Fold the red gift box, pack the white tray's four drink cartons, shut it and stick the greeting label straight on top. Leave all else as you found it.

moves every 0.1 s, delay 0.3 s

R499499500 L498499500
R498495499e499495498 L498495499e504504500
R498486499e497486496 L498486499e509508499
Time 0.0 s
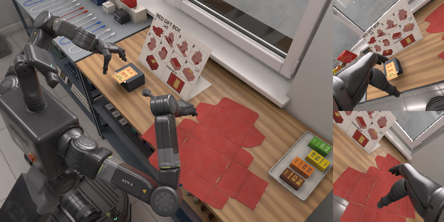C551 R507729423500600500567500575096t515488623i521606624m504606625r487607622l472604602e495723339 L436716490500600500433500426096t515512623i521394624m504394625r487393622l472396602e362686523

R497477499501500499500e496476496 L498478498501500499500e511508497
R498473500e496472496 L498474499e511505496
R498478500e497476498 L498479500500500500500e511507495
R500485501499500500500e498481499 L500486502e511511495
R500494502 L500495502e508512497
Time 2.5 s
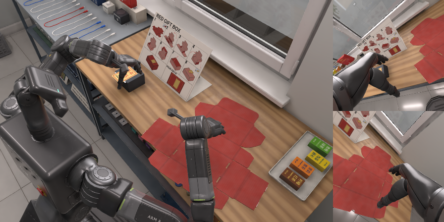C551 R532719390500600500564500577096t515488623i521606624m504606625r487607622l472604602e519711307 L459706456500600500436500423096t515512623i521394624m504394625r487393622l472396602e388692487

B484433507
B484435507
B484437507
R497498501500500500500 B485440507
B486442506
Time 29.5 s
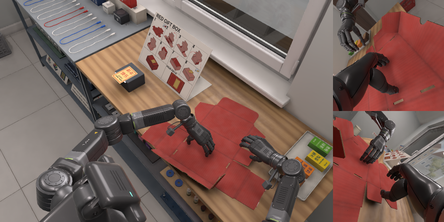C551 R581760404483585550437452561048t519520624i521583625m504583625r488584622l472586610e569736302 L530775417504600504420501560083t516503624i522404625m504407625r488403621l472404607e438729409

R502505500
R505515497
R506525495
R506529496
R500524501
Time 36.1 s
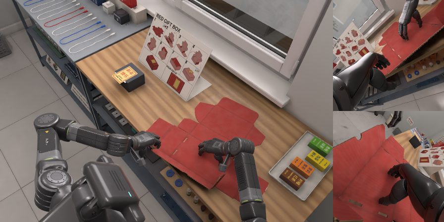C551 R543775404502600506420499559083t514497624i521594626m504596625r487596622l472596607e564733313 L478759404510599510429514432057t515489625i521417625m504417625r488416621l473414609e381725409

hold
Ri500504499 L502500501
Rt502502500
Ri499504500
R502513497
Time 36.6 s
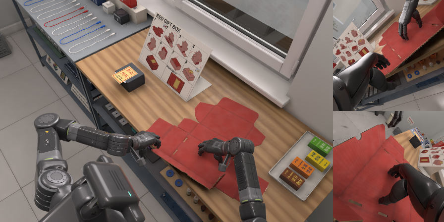C551 R543775404503600505419499559083t515497624i521595625m504596625r487596622l472596607e564733313 L478760404510599510428514432057t515489625i521417625m504417625r488416621l473414609e381725409

Rt502503501 L504505504501500499500
Rt502503501m500501501 L508517510502500497500
Rt502503501i500499500m500501502 L513525516503500496500
Rt502504501 L516527521503500497500
Ri500498500 L518519522503500497500t500498500i500501500r500503500l500503500e508507501
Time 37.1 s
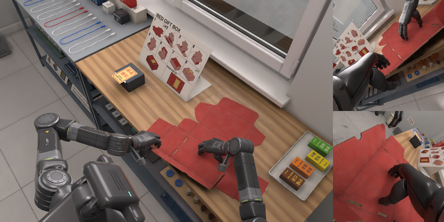C551 R542775404503600506419499559085t515496624i521598625m504596624r487596622l472596607e564733313 L479760405511599510428515432057t515489625i521417625m504417625r488416621l473414609e381725409

L518510519t500490499i500505500m500503500e511503503
L519499518501502499500t500496500m500504500r500504500l500504500
L522491521500506500500t500490499i500506500
Rt502505501 L526488524499511501500t501484497i500509499m500505499r500506500l500505500
Rm499502501 L530489524498514502500t501478496i500511499m500506499
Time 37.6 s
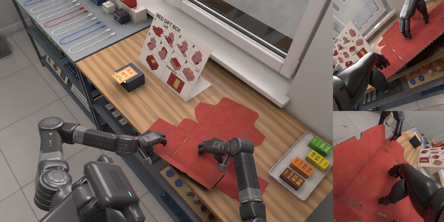C551 R542775404503600506419499559084t515497624i521596625m504595625r487596622l472596607e564733313 L486770414515598514429521433050t515484624i521420625m504418625r488419621l473417609e385729409

L533492517497516505500t501486497i500506499m500504499
L534496509495516509500t499510502i500497501m500502501
Rt503505501 L534498499493516512500t499510503i500497501m500499501r500503500l500503500
L533500492493515514500t499512503i500497501m500502501r500502500l500502500
Rt503506501 L530500485494515514500t500502500i500502500m500504500r500504500l500504500
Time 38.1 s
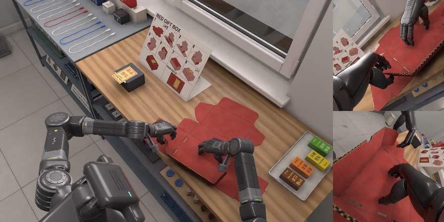C551 R543775404503600506419499559084t515497624i521596625m504596625r487596622l472596607e564733313 L499766424513599508416515447023t516467622i521431624m504425624r488425621l473423609e395725413

L527500478495516513500t501495499m500501500r500505500l500505500
L523501472496514511500t502488498i500505499m500501499e539492501
Rm499502502 L520503466497510510500t502483496i500507498m500502499
L514505464499505507500t502483496i500508498m500504499r500499500l500499500
L507508463t501507502i500497501m500502501
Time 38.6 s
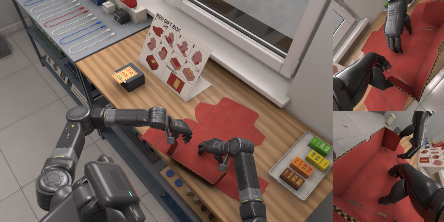C551 R543775404503600506419499559084t515497624i521596625m504596625r487596622l472596607e564733313 L511766419494600498406493468035t514479624i521429625m504428625r488429621l472427609e413722416

L501504480501500498500t500517503i500492502m500498501r500496500l500496500
Rt502506501m499502501 L498493509501499492500t500521503
L492481531502499490500t501516501i500495500m500495500r500496500l500496500
L481475537502500491500t501511500i500497500r500497500l500497500
L472471528501500494500t501508500i500496500m500496500r500496500l500496500
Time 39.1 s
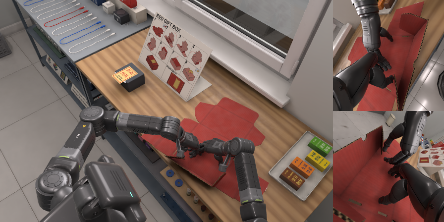C551 R543774404503600506419499559083t515498625i521596625m504597626r487596622l472596607e564733313 L516768404486599497404485477031t515476624i521429625m504429625r488429621l472426609e422722415

L468465517501500495500t500499500
L469467510501501495500t500497500i500495500m500496500r500495500l500495500e463484501
L474475513502504494500
L483487522502508493500t499500500i500496500m500496500r500495500l500496500
Rm498501500 L493495532503513492500m500497500
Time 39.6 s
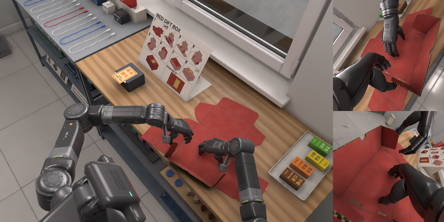C551 R543775404503600506419499559084t515498624i521596625m504596626r487596622l472596607e564733313 L508757416497600499403497476050t515489625i521424625m504424625r488424622l472422609e408719417

L502499538504516492500t500502500i500497500m500497500r500497500l500497500
L507500538504517492500
Rm499501501 L511501535504517491500t500502500m500498500
L513502532504517490500
Rt503506500 L514504529505517489500
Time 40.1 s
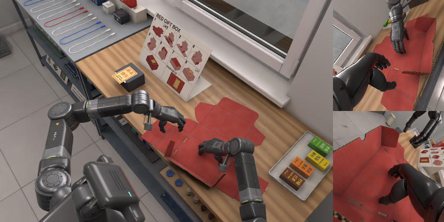C551 R543775404503600506419499559084t515498624i521596625m504596625r487596622l472596607e564733313 L501750427509600503401510491053t515487625i521419625m504419625r488418621l472416609e396717416

L515508527504516489500
Ri501499500 L515514525504515488500
Rt503506501 L514520524503515487500
L513524523502515485500
Ri500499501 L513528523502514485500
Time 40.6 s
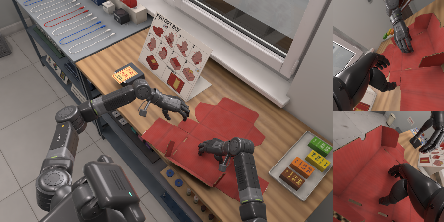C551 R543775404503600506419499559084t515497624i521596625m504596625r487596622l472596607e564733313 L508752443528596504406527522057t515489625i521418625m504417625r488417621l472415609e405724415

Rm499501502 L510524517501511488500
Rt503507502 L506514509501506493500
hold
hold
hold
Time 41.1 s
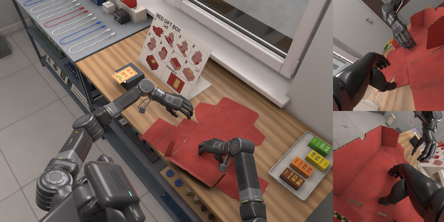C551 R543775404503600506419499559084t515497624i521596626m504596625r487596622l472596607e564733313 L513762453548588499420544541057t515489625i521418625m504417625r488417621l472415609e418731413

Rt501505501m499500500
Rt500508501i500498500m500498500
Rt500513501i500495501m500497500
hold
Rt500512501i500496501
Rt500511501
Rm500498500 L500500500
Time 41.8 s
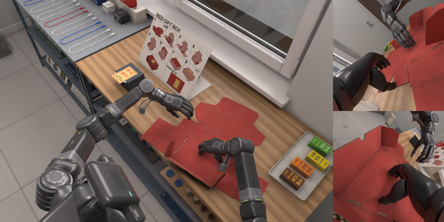C551 R543775404503600505420499559083t515498625i521596626m504596625r487596622l472596607e564733313 L514763453550587499422546542057t515489625i521418625m504417625r488417621l472415609e420732412

Rt500510501
Ri500496500 L500502500
Rt500509501 L499510500500499498500
Ri500497500 L498519500500499496500
Rt500508501 L499523500
Rt500506501i500498501 L502519499
Rt500505500m500500501 L506511496
Rt500504500i500499500 L508504494e501501500
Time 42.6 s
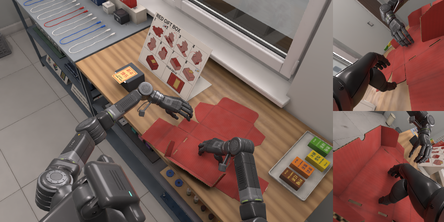C551 R543775404503600505420499559083t515497624i521596625m504595625r487596622l472596607e564733313 L513768453553585499423548542057t515489625i521418625m504417625r488417621l472415609e420735411

L512502491e502500500
L514501489t502501500
Rt500503501 L512501491
Rm500501500 L507500494
L505496496t504497500
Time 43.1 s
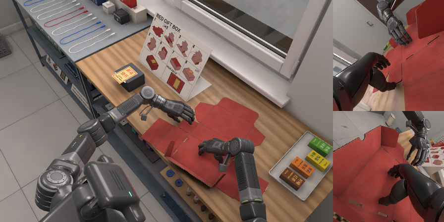C551 R543775404503600506420499559083t515497624i521596625m504595625r487596622l472596607e564733313 L517770451553585500423548542057t513489624i521418625m504417625r488417621l472415609e421736410

L505491496
Rt500503500 L506483495t505494500
L508477493t505492500
Rt500502500 L512475491t506489500
L512477490t506487501
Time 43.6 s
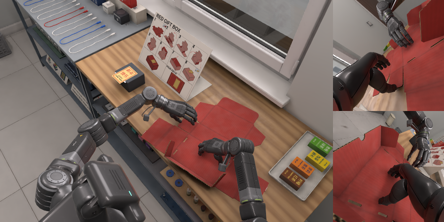C551 R543775404503600505420499559083t515496624i521595625m504594625r487596622l472596607e564733313 L519768450553585500423548542064t513496624i521418625m504417625r488417621l472415609e421735411

L500485499t506486500
L486496509t507484500
L484501512t506487500
L491500507t499500500
Lt496506500
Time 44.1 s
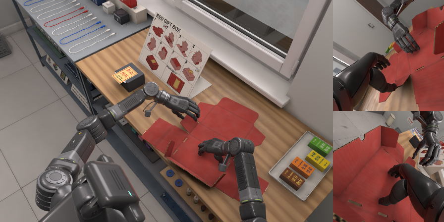C551 R543775404502600505420499559084t515496624i521595625m504594625r487596622l472596607e564733313 L520759449552585500423548542057t516489624i521418625m504417625r488417621l472415609e420733412

Lt496507500
hold
L499505501
L496516503
L494526505e501506497
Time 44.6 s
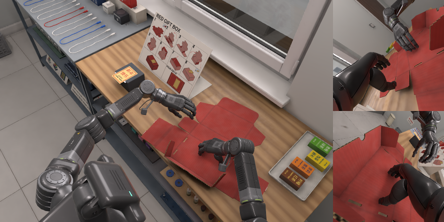C551 R543775404503600505420499559084t515497624i521596625m504595625r487596622l472596607e564733313 L517759451553585499423548542055t515488624i521418625m504417625r488417621l472415609e419733412

L494530504
L500523500
L509513493
L513498491t500499500i500501500m500501500r500501500l500501500
L512486491
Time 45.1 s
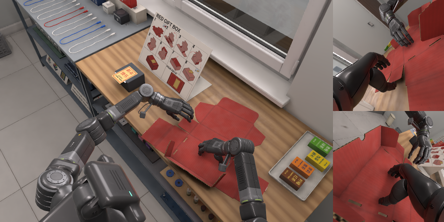C551 R543775404503600505420499559084t515497624i521596625m504595625r487596622l472596607e564733313 L514769453553585499423549542056t515489624i521418625m504417625r488417621l472415609e419735411

L508480494r500504500l500504500
L505483496500501500500t501492500i500503500m500501500r500505500l500505500
L504488496t501483498i500508499m500504499
L505490496500502500500t502471494i500514498m500507498
L506489495500502500500m500506499
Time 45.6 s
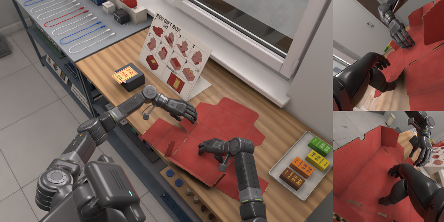C551 R543775404503600505420499559084t515496624i521596625m504595625r487596622l472596607e564733313 L519766449553585499423548542056t515489624i521418625m504418625r488419622l472418609e421735411

L508490494500503500500t502482495i500508499m500504500
L511490490500503502500t500495499m500503500r500501500l500501500
L516491487502504504500t498521506i500495502m500503502r500505500l500505500
L523493483502505506500t498526506m500502501
L528498479502505508500t498525504e527486499
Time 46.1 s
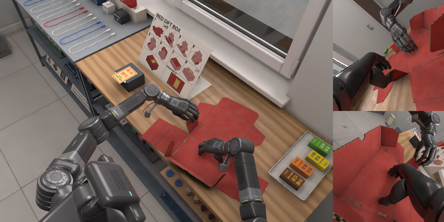C551 R543775404503600505420499559084t515496624i521596625m504595625r487596622l472596607e564733313 L521761447553585497425548544016t517460619i521434624m504425624r488422622l472420609e422733411

L531506477501504508500t500514501e529489497
L530515478502502506500t500506500
L525524481502501504500t501499500
L520527485501500501500t501495500
L509514493501500501500t501493500
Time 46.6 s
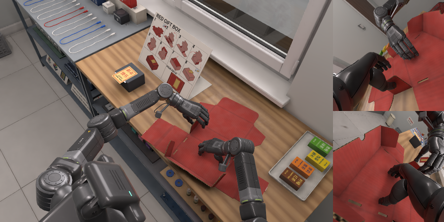C551 R543775404503600505420499559084t515497624i521596625m504595625r487596622l472596607e564733313 L534762438542591496423538551048t514491625i521428626m504428625r488427622l472425609e434728411

L497488502502500503500t501492500
L488463510505500506500t501492499
L483455513506500509500t501493499
L476459515505501508500t500498499i500498500m500498500r500498500l500498500e486469513
L466468517501502505500
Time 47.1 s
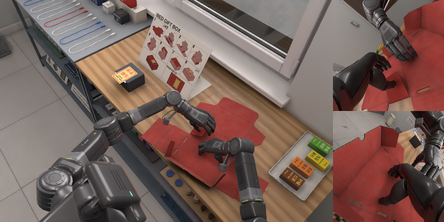C551 R543775404503600505420499559084t515497624i521596625m504595625r487596622l472596607e564733313 L537765435539592499422534552041t515484625i521428626m504428625r488427622l472425609e438730409

L457478517497503502500t500504500i500496500m500496500r500496500l500496500
L453486515494504500500
L451492511493504499500t500505500i500495500m500495500r500495500l500495500
L448497509493503498500
L445503506492502497500t500504500i500496500m500496500r500496500l500496500
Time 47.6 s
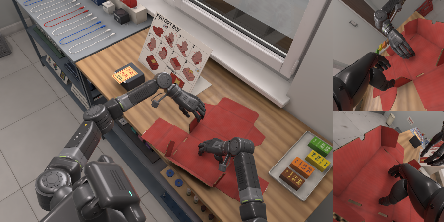C551 R543775404503600505420499559084t515497624i521596625m504595625r487596622l472596607e564733313 L520749443531595499421526556043t515482624i521424626m504424625r488424622l472422609e427719415

L444508504492502496500t500503500i500497500m500497500r500497500l501497500e454511499
L446514501493502496500t500504500i500497500m500497500r500497500l501497500
L447518499493501495500
L451525498492501495500l500499500
L456531497492501495500i500499500
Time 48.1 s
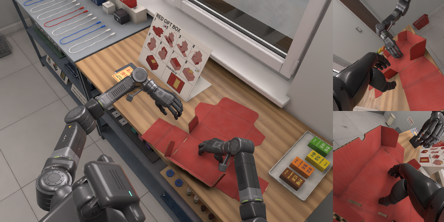C551 R543775404503600505420499559084t515497624i521596625m504595625r487596622l472596607e564733313 L497750445535593488425536555053t515487624i521419626m504419625r488418622l472416609e411723416

L469528497494501497500
L484517498
L496504500
hold
hold
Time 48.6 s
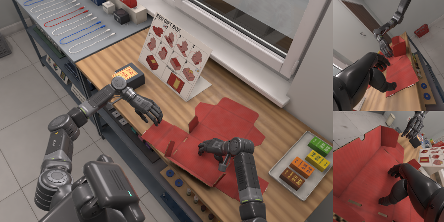C551 R543775404503600506420499559084t515496624i521596625m504595625r487596622l472596607e564733313 L476761443542588478429547552057t515490624i521417626m504417625r488417622l473415609e394730411

hold
hold
L502500499
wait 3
L498511502500500499500
L496522504499500498500
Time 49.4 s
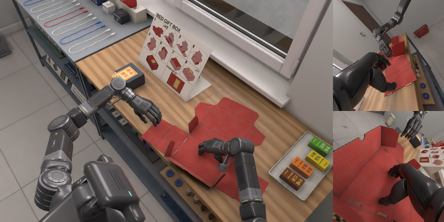C551 R543775404503600506420499559084t515496624i521596625m504595625r487596622l472596607e564733313 L476762443542588478429547552057t515490624i521417626m504417625r488417622l473415609e393731411

L497527502
L501520500e504505499
L505511496
L509503494
L513501491
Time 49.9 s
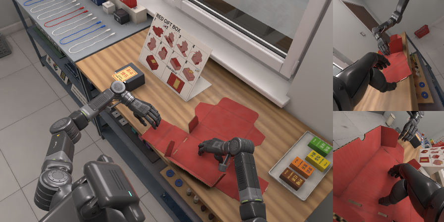C551 R543775404503600506420499559084t515496624i521596625m504595625r487596622l472596607e564733313 L475770444543587477429549551057t515490624i521417626m504417625r488417622l473415609e395734410

L515501489
L512500491
L508500494
L505497496t501496501
L505491497t501494501
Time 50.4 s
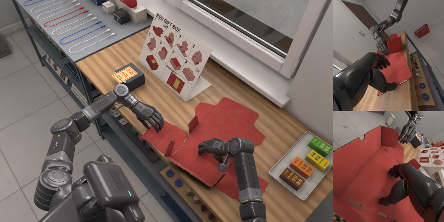C551 R543775404503600506420499559084t514496624i521596625m504595625r487596622l472596607e564733313 L479770441543587478429548551059t515492624i521417626m504417625r488417622l473415609e395734410

L506483496t502492501
L508476495t502490501
L510474493t502487500
L513475490t502485500
L516478488t502483500
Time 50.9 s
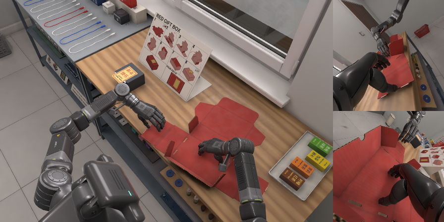C551 R543775404502600506420499559084t515496624i521595625m504594625r487596622l472596607e564733313 L480766440543588478429548551065t514497624i521417626m504417625r488417622l473415609e394734410

L517481487t502481500e503494503
L508489494t502479499
L496497503t502477499
L487504510t502480498
L485505512
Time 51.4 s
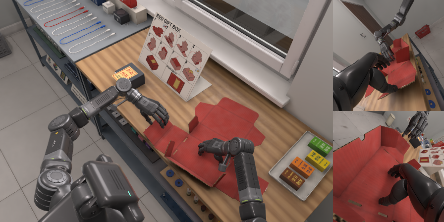C551 R542775404502600506420499559084t514496624i521595625m504594625r487596622l472596607e564733313 L485755437542588478429547552065t514498624i521417626m504417625r488417622l473415609e394730411

L485510511t500505501
L488516509t499512502
L491523507t499512501
L494526505
L496527504t500503500
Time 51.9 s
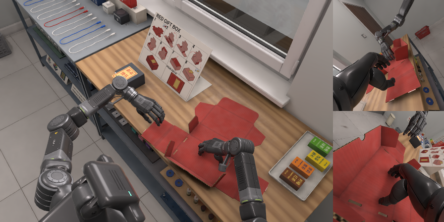C551 R543775404503600505420499560084t514497624i521596625m504595625r487596622l472596607e564733313 L479758441543587477429549552047t516479624i521417626m504417625r488417622l473415609e393730411

L498525502
L505514497t500501500
L513500491t500499500r500501500l500501500e500500501
L515486490t500495500i500502500m500501500
L512478491t501487500i500505500m500503500r500505500l500506500
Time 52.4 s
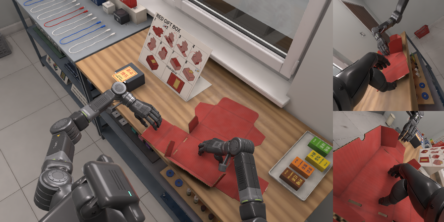C551 R543775404503600505420499559084t515496624i521596625m504595625r487596622l472596607e564733313 L476770443543587477429549551057t515489624i521417626m504417625r488417622l473415609e395734410

L509478494t501476497i500511499m500506499
L507482495t501477496i500511499m500506499
L507486495t501482495i499509498
L509486493t499509502i500499501m500501501r500503500l500502500
L511488492t499515503i500497501m500503501r500504500l500503500
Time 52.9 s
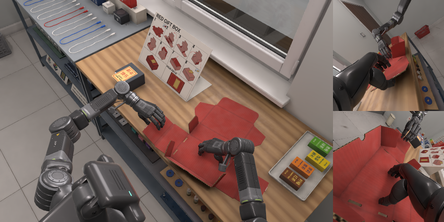C551 R543775404503600506420499559084t515496624i521596625m504595625r487596622l472596607e564733313 L481763440543587477429548552036t516474623i521425625m504422625r488421622l473420609e394732410

L511491492501500502500t499511503i500499501m500501501r500502500l500502500
L511494493503500504500i500502500m500505500r500505500l500505500
L511495493505500507500t500492499i500503500m500500499r500506500l500506500
L510497493506501508500t501480496i500508498m500503499
L509499494506501508500t502477494i500509498m500503499
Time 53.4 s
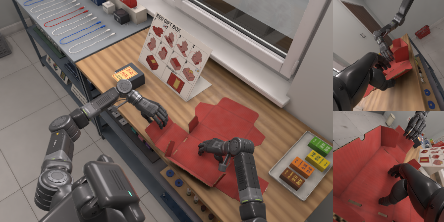C551 R543775404503600506420499559084t515496624i521595625m504594625r487596622l472596607e564733313 L485758436541589479428546552039t515481625i521428625m504426625r488426622l473424609e394731411

L506502496506500507500t503473491i500512497m500506499
L504504497505499507500
L502505498504500506500t502487495i500506498m500503499e501493502
L502506499504500505500t501490496i500506498m500502499
L501506500503500504500
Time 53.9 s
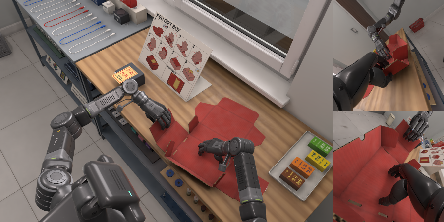C551 R543775404503600505420499559084t515496624i521595625m504594625r487596622l472596607e564733313 L488758435530595487423532556004t517455618i521441623m504432624r488431622l472429609e396728413

L500506500502500503500t502485493i499513496m500508499r500505500l500505500
L500504500501500503500t502485493r500507500l500507500
L499504501501500502500t502484493i499514495m500506499r500507500l500507500
L499504501501500502500t503483492i500515494m500504499r500506500l500506500
L498504501t503482491i500516494
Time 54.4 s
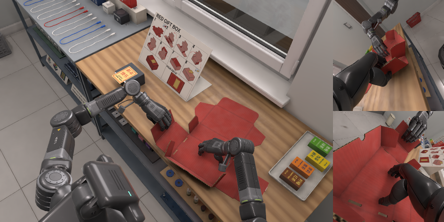C551 R543775404503600506420499559084t514496624i521595625m504595625r487596622l472596607e564733313 L488760435525597491422525557000t516454618i521441623m504438623r488434622l472432609e396726413

L499502501501501501500t503481491m500505499r500503500l500503500
L500501500t503480490i499517494r500505498
Ll500502500
Lt503478488i498518493m501506498l500502500
hold
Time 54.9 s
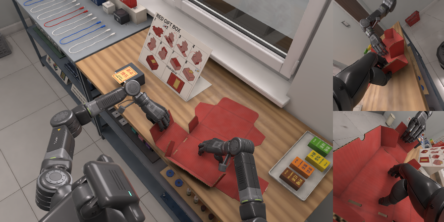C551 R543775404503600505420499559084t515496624i521596625m504595625r487596622l472596607e564733313 L487761436523597492422523558000t517454620i522441624m504440623r488440622l472439609e396726413

hold
L505487496501500502500t503476487i498519492r500502499l500501500
L510474493502499503500
L516466488505500506500
L520468486508499509500
L524471484510500513500
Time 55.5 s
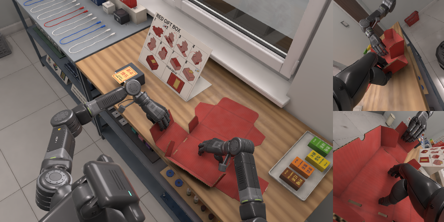C551 R543775404502600506420499559084t515496624i521596625m504595625r487596622l472596607e564733313 L488757434521598493421521558000t516454620i518442624m504441624r487441621l472442609e397724414

L527474482512499515500t505475486i503521491m500507497r501502500l500501500
L529477480513499517500e539471507
L531480478514499517500e544470504
L532482476514500517500r500503499l501502499
L534486475513500516500
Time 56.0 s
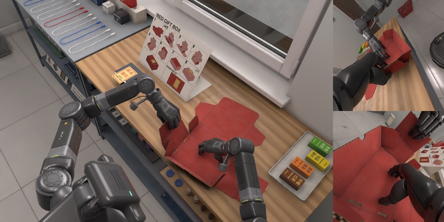C551 R543775404502600506420499559084t515497624i521596625m504595625r487596622l472596607e564733313 L498747427500600508420495559000t515454621i517442625m504441624r488441622l472443609e410715417

L534492474512500514500
L530498477510499511500t504480490i503518493m500505498r500502500l500501500
L510497492503500502500t501493497i501505498m500502499r500501500l500501500
L487495510495500492500t499500500i499499500m500499500r500499500l499500500
L471494521490500485500t499500499i497498500m500498500r500498500l500499500
